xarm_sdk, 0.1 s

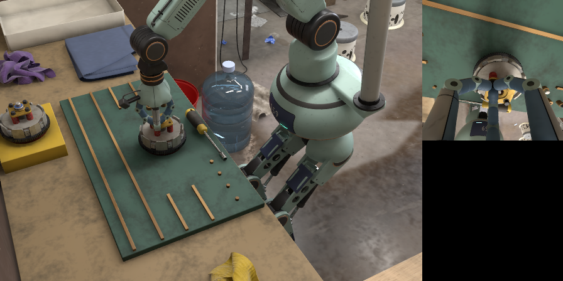R 479 35 105, 0 0 -100, -31 -95 0, 5, tips 0 -10 134, 10 5 134, -7 6 134. Base. Camera 785 989 940, -33 -67 -67, -90 44 0
arm.set_servo_cartesian([479.3, 34.7, 105.4, -179.9, 0.1, -17.9])
arm.set_gripper_position(27)
arm.move_thumb(0.0, -10.3, 133.6)
arm.move_index(9.9, 4.9, 134.0)
arm.move_middle(-7.4, 5.8, 133.9)
base.move(0.0, 0.0, 0.0)

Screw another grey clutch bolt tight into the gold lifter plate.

arm.set_servo_cartesian([480.4, 34.1, 104.3, -179.9, 0.2, -19.7])
arm.set_gripper_position(92)
arm.move_thumb(0.0, 9.2, 118.0)
arm.move_index(-16.1, -9.3, 105.9)
arm.move_middle(16.0, -11.0, 104.4)
base.move(-0.1, 0.0, 0.0)
